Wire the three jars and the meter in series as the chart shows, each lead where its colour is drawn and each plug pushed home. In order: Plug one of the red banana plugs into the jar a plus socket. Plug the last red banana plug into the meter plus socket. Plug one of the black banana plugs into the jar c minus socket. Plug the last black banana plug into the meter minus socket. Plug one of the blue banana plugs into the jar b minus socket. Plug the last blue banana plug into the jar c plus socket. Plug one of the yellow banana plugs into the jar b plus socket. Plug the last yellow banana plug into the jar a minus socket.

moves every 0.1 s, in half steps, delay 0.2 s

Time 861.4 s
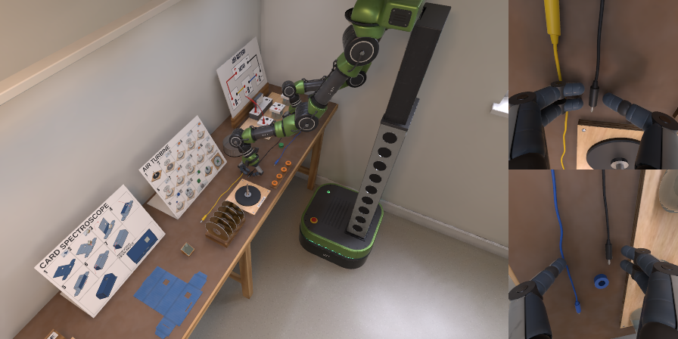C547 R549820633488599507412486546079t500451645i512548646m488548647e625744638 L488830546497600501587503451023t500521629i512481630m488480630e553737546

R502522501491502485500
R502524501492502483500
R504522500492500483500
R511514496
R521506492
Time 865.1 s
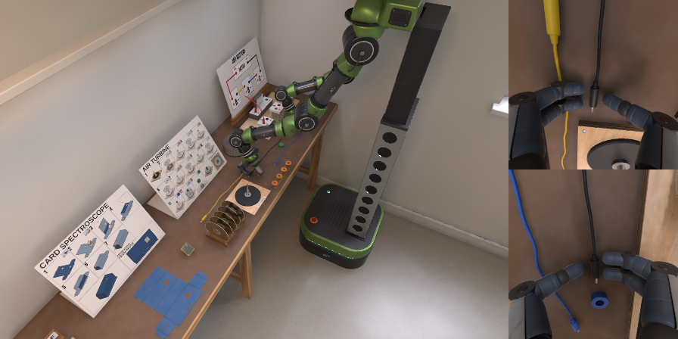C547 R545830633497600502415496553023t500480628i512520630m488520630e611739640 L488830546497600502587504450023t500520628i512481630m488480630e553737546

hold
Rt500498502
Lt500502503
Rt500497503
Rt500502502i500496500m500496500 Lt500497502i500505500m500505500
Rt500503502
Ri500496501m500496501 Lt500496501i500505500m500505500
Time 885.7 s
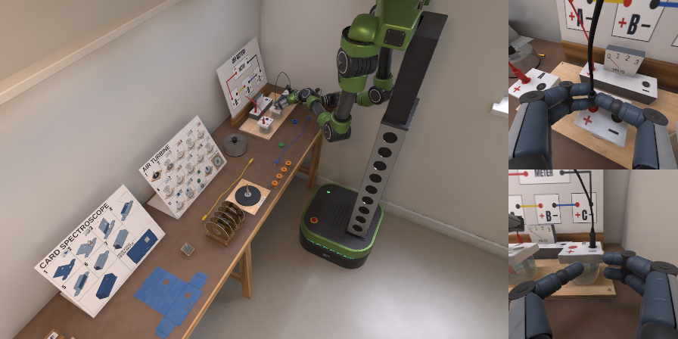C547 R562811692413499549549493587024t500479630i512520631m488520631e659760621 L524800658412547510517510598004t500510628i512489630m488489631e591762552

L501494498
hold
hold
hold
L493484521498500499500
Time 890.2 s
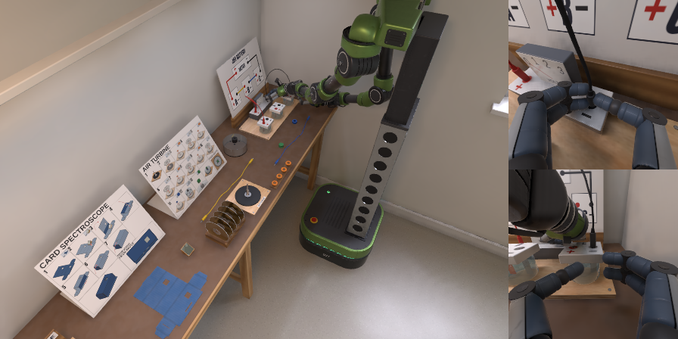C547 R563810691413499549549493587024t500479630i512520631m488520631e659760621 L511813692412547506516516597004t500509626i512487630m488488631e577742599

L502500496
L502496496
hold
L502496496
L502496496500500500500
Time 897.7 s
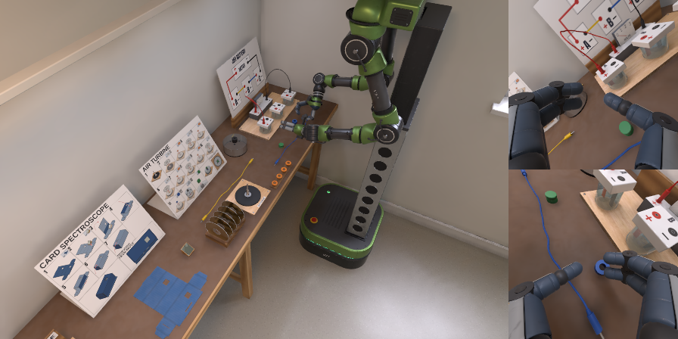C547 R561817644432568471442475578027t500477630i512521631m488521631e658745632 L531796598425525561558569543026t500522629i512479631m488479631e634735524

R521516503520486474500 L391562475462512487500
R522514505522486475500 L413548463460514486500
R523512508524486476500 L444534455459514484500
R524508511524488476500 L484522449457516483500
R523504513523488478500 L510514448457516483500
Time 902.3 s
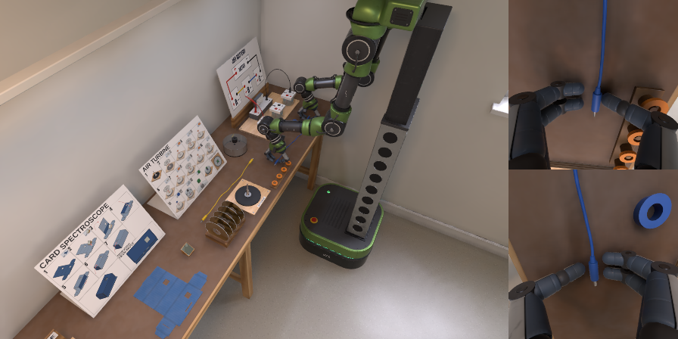C547 R574830656497600501410497543022t500481628i512520630m488520631e638745641 L523830569496600502587504450022t500519628i512480631m488481630e584745546

Rt500503502
Ri500495500m500495500 Lt500497501i500505499m500505500
Rt500503501i500495500m500495500 Lt500496501i500505500m500505500
Rt500503501i500495500m500495500 Li500505500m500505500
Rt500503502i500495500m500495500 Lt500497501i500505500m500505500
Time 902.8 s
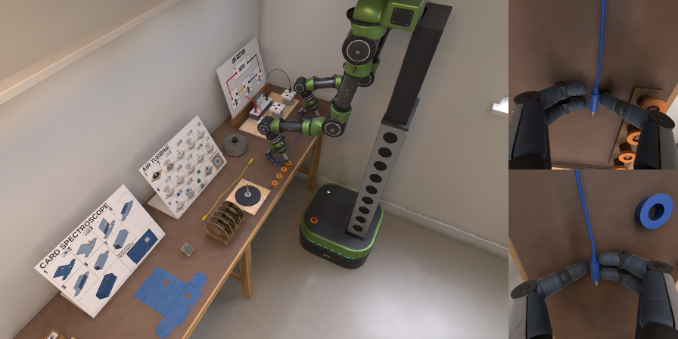C547 R575830656498600501410497543013t500484628i512514630m488514631e638745641 L523830569496600502587504450012t500515628i512486631m488486630e585745546

Rt500503502i500495500m500495500 Lt500502502i500505500m500501500
Rt500497502i500495500m500499500 Li500505500m500499500
Rt500500501i500499499m500498499 Lt500499500i500501499m500502499
Rt500504498i500497497m500496497 Lt500494497i500503497m500506497
Rt500509496i500495496m500493496 Lt500491495i500505496m500509496
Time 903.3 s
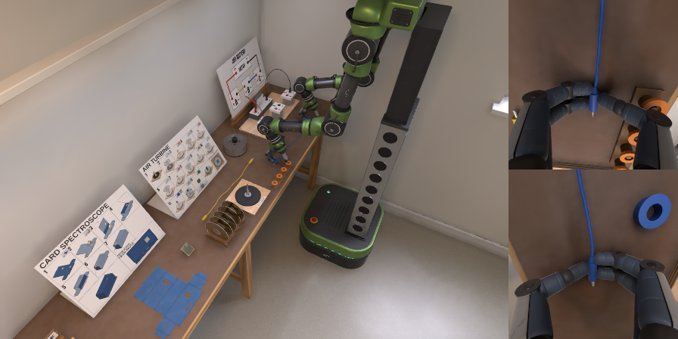C547 R574830656497600501410497543007t500486628i512509631m488511631e638745641 L523830569496600502587504450007t500514628i512491631m488488631e584745546

Rt500509495i500494496m500492496 Lt500491495i500506496m500508496
R499498502503500508500i500493496 L500498500504500506500t500492496i500507496
R499486502510500518500 L499486502509500515500
R496466498513500524500 L501464503513500524500
R497440492513500525500 L506440507515500529500m500508496
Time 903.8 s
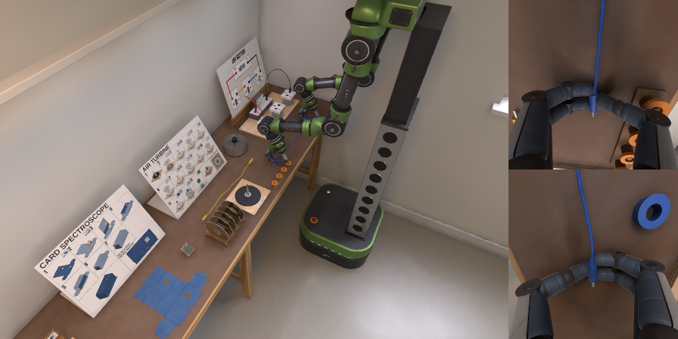C547 R574830656494600503410493542004t500488627i512509629m488510630e640746641 L522830569493600504587508450004t500512627i512491630m488490630e587745545

R499438488510500522500 L509438509514500526500
R500458491 L508456506
R500480496
L499494502
hold
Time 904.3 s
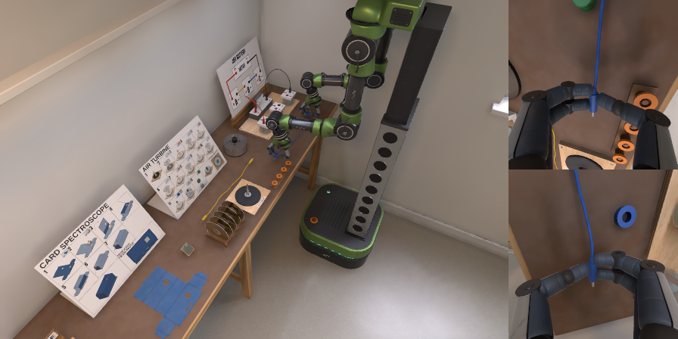C547 R573821655481598509412479542004t500488627i512509629m488510630e650746638 L523821571479597512584524452004t500512627i512491630m488490630e598746540

hold
R503500499
hold
R505500498
R505502498 L503500499
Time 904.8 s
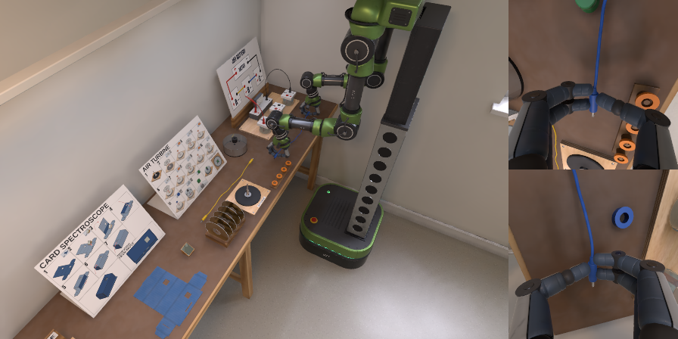C547 R573821655481598509412479542004t500488627i512509629m488510630e650746638 L523821571479597512584524452004t500512627i512491630m488490630e598746540

L503500499
hold
hold
hold
hold
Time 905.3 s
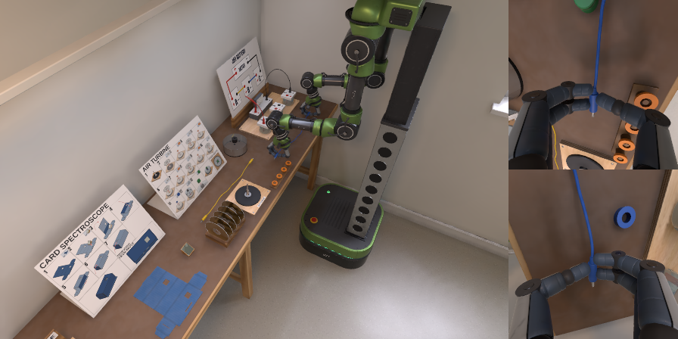C547 R573821655481598509412479542004t500488627i512509629m488510630e650746638 L523821571479597512584524452004t500512627i512491630m488490630e598746540

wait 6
R502486501504502511500 L503482499507496514500
R501474498506506520500 L503462499514490528500
R503464497509508528500 L504446500518486539500
R504458495510510531500 L506438501520484542500
R503456497509510533500 L506436501520482542500
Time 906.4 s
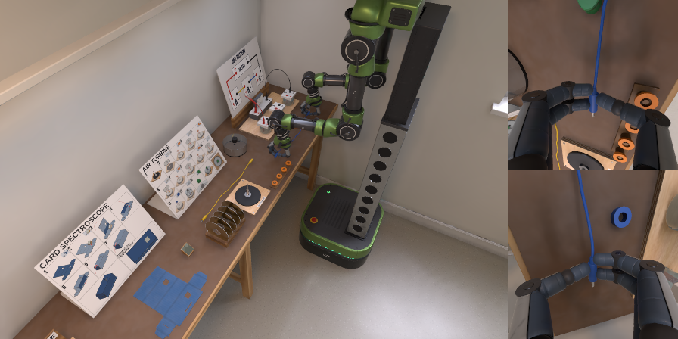C547 R573819655475596512414472543004t500488627i512509629m488510630e656745637 L522817571470594515583534456004t500512627i512491630m488490630e606745537

R501454498509512533500 L504434502523482541500
R500452500509512533500 L501430507523482541500
R500450500509512533500 L501428512526482540500
R500450500507512534500 L504432521529484537500
R500450500505512533500 L506438531532484536500
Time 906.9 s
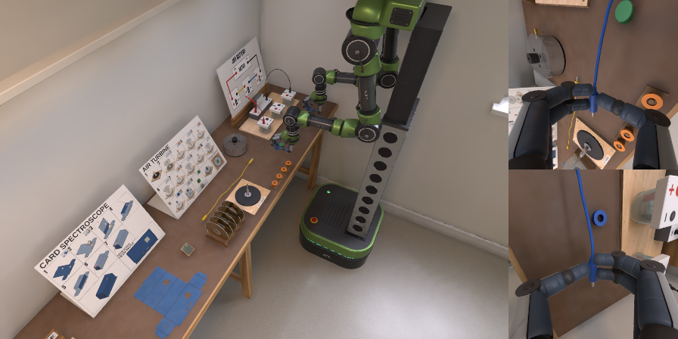C547 R572809655455587521426451546004t500488627i512509629m488510630e670743634 L522803572441578523573563473004t500512627i512491630m488490630e623740530

R497450501505514533500 L504448544535486533500
R493452506503516532500 L504460554537488530500
R490456508502520534500 L502474558537492525500
R487462514501524538500 L502484560535492520500
R486468516500528539500 L502494558535494516500
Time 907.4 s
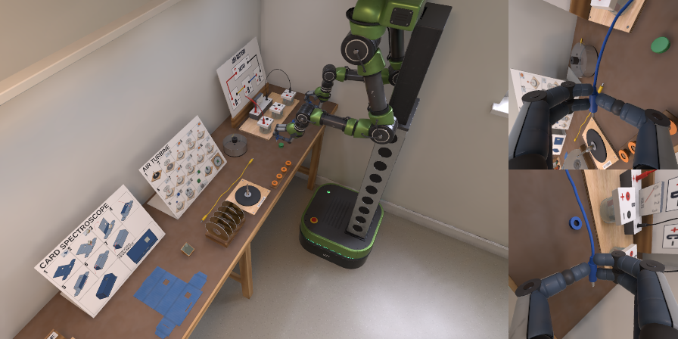C547 R571799656439573530445434551004t500488627i512509629m488510630e681739633 L522791580422555531557582498004t500512627i512491630m488490630e630735520

R485472519500528539500 L501498557534494513500
R482478520497530540500 L501500555534494511500
R480482524495530540500 L501500555535494509500
R480486526495530540500 L503500556536494508500
R479490528493530539500 L502500558536494508500
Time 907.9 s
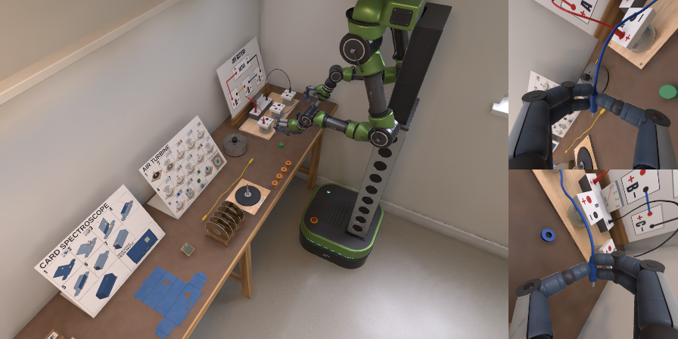C547 R568792660428555543476423559004t500488627i512509629m488510630e688736632 L522790592415537538547585522004t500512627i512491630m488490630e627735515

R478494530493530541500 L501500557537492506500
R476496529491528540500 L501500557538492504500
R475498531489528539500 L502502558540492503500
R475500531489528539500 L502500558541494501500
R475500531488526541500 L502502558542494499500
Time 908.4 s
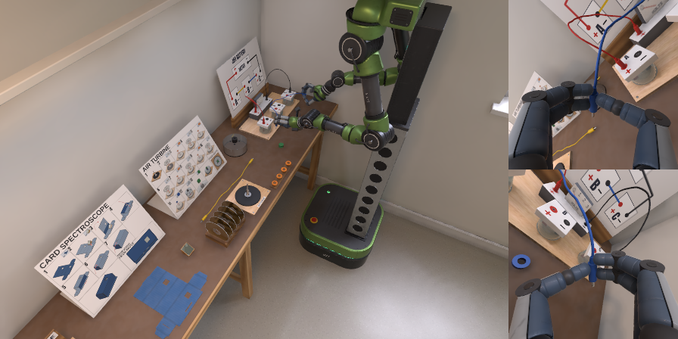C547 R563790666426537557512425565004t500488627i512509629m488510630e688736631 L522789604412523541542578546004t500512627i512491630m488490630e619737513

R476500529488526541500 L502500558541494497500
R476500529486524542500 L502500558541492497500
R476500529486524542500 L502500558541492497500
R477500531486522542500 L502500558542492495500
R477500531486522542500 L503500561543494493500
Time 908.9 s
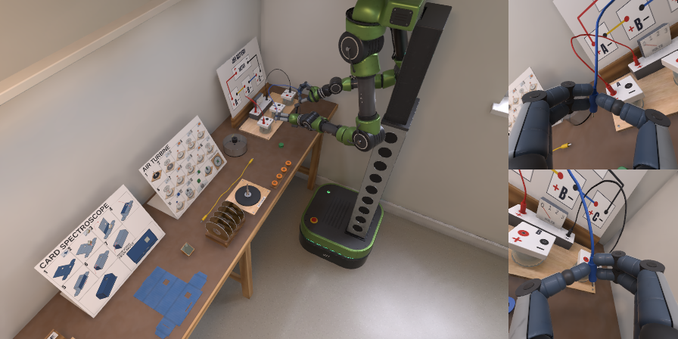C547 R557790673430520569548441566004t500488627i512509629m488510630e683738632 L522789618409511540539558572004t500512627i512491630m488490630e610740516

R478502530486520542500 L503498561543494493500
R476500529485520544500 L504500559543492493500
R476500529485518544500 L504500559544492491500
R475500531485518544500 L504500559542494490500
R475500531485516544500 L502498558542494490500
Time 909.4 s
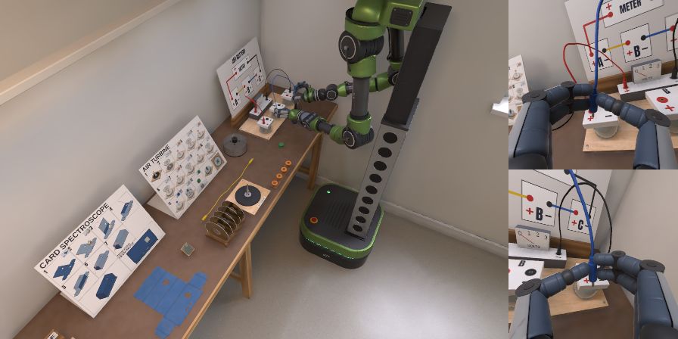C547 R552790679436509577570464562004t500488627i512509629m488510630e675741633 L522789629407504538537534587004t500512627i512491630m488490630e602744525

R475500531486514542500 L503498556540494489500
R473506536490510531500 L502498540530496492500
R471514540
R474526539
R480534530
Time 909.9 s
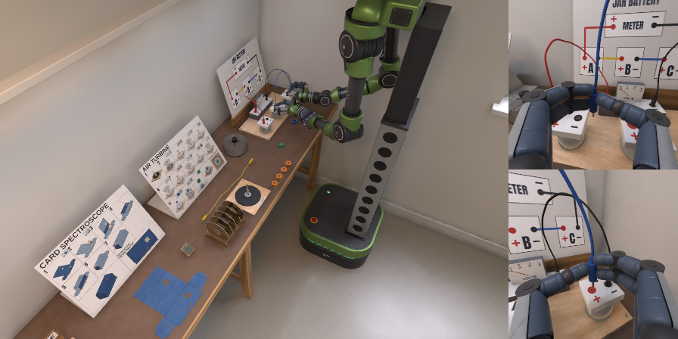C547 R546791688444499583582492556004t500488627i512509629m488510630e664744635 L522789640406501534534506594004t500512627i512491630m488490630e596745534

R490530517 L503498499
R497522507
R501514503 L503498499
R502510501
hold
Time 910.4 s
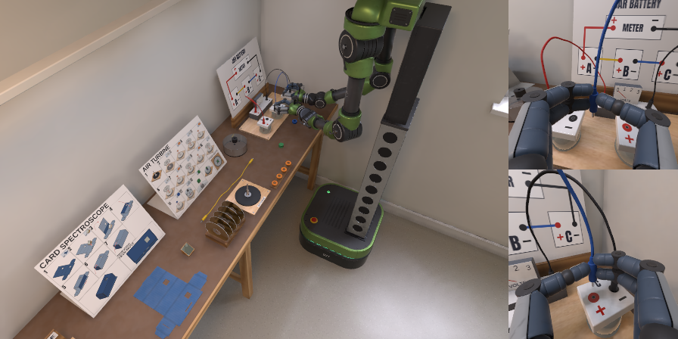C547 R543796692444499583582493556004t500488627i512509629m488510630e657745636 L523789640406501534534505594004t500512627i512491630m488490630e596745535

hold
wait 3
R501498498 L501500498
R499498497
L498498499500498500500
hold
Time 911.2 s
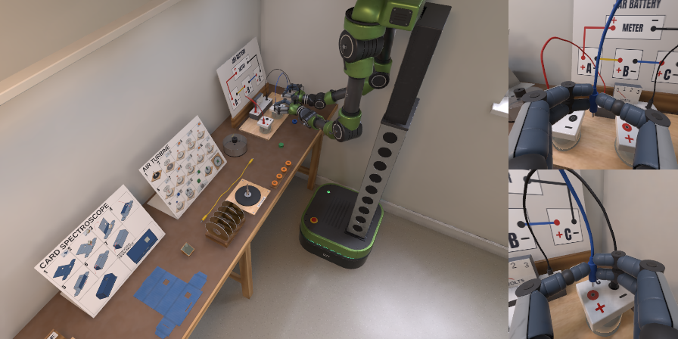C547 R543797692444499583582493556004t500488627i512509629m488510630e656745636 L522789640406501534534505594004t500512627i512491630m488490630e596745535

L501498498
hold
hold
R505508498497498501500
R506516496495498502500
R505518498
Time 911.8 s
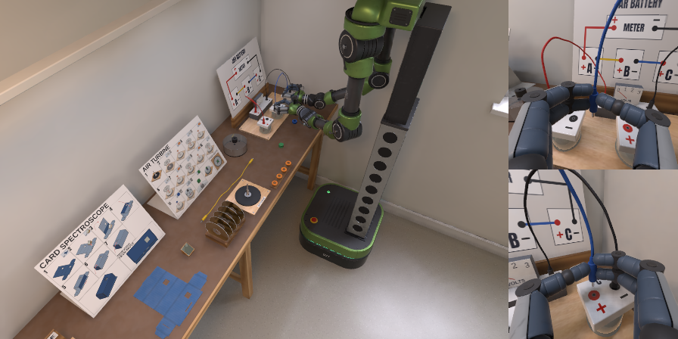C547 R543797692444499583582493556004t500488627i512509629m488510630e656745636 L522789640406501533533505594004t500512627i512491630m488490630e596745535

R503514499
R503512499
R503512499
R503510499
R501510498
